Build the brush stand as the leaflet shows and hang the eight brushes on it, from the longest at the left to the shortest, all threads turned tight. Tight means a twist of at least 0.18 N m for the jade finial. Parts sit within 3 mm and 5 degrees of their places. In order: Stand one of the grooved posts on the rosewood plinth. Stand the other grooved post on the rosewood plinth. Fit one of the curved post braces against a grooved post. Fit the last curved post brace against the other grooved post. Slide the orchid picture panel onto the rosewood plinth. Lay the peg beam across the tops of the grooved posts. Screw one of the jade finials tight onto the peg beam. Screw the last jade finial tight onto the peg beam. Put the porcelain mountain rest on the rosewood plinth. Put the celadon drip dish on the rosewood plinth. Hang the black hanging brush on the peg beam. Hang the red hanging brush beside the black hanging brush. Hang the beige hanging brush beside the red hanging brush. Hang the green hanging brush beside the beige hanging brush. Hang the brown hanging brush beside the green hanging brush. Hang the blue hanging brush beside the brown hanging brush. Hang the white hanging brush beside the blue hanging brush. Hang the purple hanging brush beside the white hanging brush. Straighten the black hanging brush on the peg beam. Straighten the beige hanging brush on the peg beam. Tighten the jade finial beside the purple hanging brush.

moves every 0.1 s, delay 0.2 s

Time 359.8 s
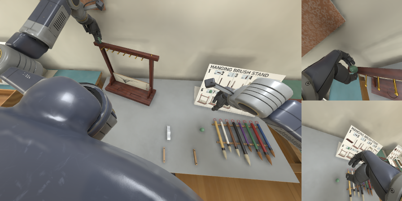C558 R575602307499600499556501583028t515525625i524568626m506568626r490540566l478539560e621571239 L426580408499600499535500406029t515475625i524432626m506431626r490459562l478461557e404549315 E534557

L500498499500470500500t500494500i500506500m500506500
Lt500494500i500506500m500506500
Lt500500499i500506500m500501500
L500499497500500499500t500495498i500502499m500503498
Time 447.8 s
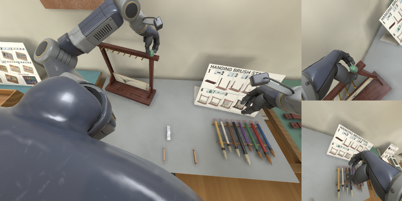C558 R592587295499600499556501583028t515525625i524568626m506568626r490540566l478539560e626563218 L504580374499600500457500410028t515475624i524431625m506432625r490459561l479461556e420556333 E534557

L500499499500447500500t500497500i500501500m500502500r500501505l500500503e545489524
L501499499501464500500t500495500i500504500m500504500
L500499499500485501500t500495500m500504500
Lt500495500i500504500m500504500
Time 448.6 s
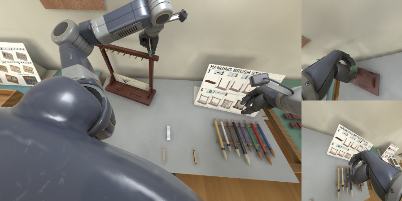C558 R591588295499600500556501583028t515525625i524568626m506568626r490540566l478539560e626563218 L504580374500600500528500404022t515472625i524437625m506434625r490460566l479461560e436549341 E534557

L500500499500502500500r500500497l501500497
L499500499500518500500i500504499m500504498e483504493
L499500499500540499500t500490497i499505499m500505498r500500497l501499497e465508483
L499500498500551499500t500489497i499506499m500506498r500500497e459517479
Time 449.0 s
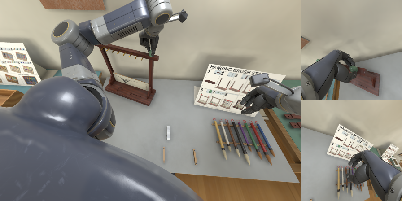C558 R591588295499600500556501583028t515525625i524568626m506568626r490540566l478539560e626563218 L504580374499600500524500403019t515469624i524435625m506435625r491460564l479461558e436549341 E534557

L499499498500554500500t501487497m499507498l500500498
L499499499500553500500t501485496i499507498m499508497r499500497l500500498
L500500500500552499500l500500498
L500500500500552499500t500485495r500499497l500499498e501526500
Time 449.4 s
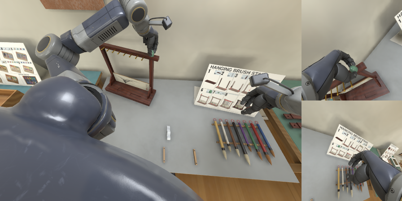C558 R592588295499600500556501583028t515525625i524568626m506568626r490540566l478539560e626563218 L504580374499600500451499413018t516469624i523436625m506435625r491460561l479461555e421556334 E534557

L500500499500553499500l500499498
L500499499500554500500
L501499499500554500500t500486496m500506498r500499499e527501517
L501500499500538499500t500494498i500503499m500503499
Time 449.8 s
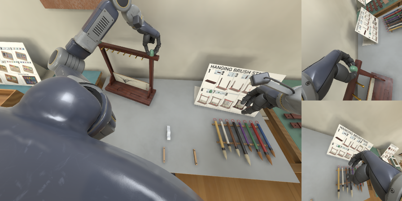C558 R592587295499600500556501583028t515525625i524568626m506568626r490540566l478539560e626563218 L504580374500600500404500473018t516469624i523436625m506436625r490459558l479459552e421567334 E534557

L501499498500516500500t500501500i500499500m500499500r500500501l500500501
L500499497501504501500t500501500i500498500m500498500r500501501
Lt500502500i500497500m500497500
Lt500502500i500496500m500496500
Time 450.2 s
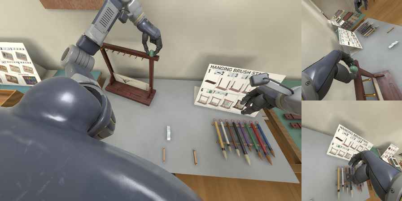C558 R591588295499600499556501583028t515525625i524568626m506568626r490540566l478539560e626563218 L504580374500600500402500518022t516471625i524435625m506435625r491459558l478459553e429567339 E534557

L500500500t500502500i500498500m500498500
Lt500503500r500500502l500500501
Lr500501504l500500503
L500499499499499499500t499501500i500499500l500500503
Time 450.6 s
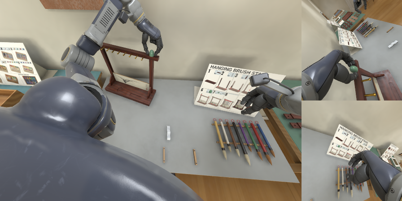C558 R591587295499600500556501583028t515525625i524568626m506568626r490540566l478539560e626563218 L504580374500600500402500518027t516473624i524432625m506431625r491459558l478459553e429567339 E534557

L500499499499483499500m501500500r500500504l500500503
L499499499500462500500r499499503e478499487
L499499498500450501500r500500503l501501503
L499499498500447500500r500500502
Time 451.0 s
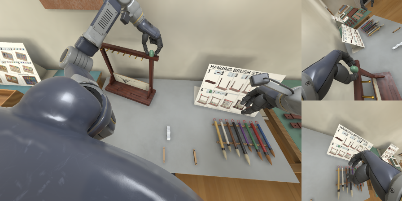C558 R591588295499600499556501583028t515525625i524568626m506568626r490540566l478539560e626563217 L504580375500600499400500500028t515475624i524431625m506431625r490460563l478459557e428568338 E534557

L501499499500447500500l501501502
L501499499500448500500e496472498
L501499499500448500500
L500499498500447500500
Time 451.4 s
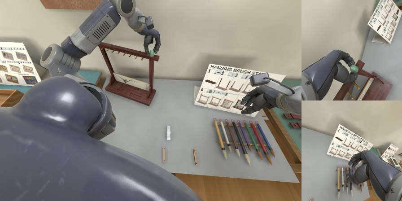C558 R592587295499600500556501583028t515525625i524568626m506568626r490540566l478539560e626563218 L504580375499600499430499429029t515475624i524431625m507431625r490460566l479461559e419563333 E534557

L500499499500447500500e533476519
L500499499500447500500t500499500e544486523
L501499499500460500500t500495500i500504500m500504500e537497519
L501500498500482501500t500495500
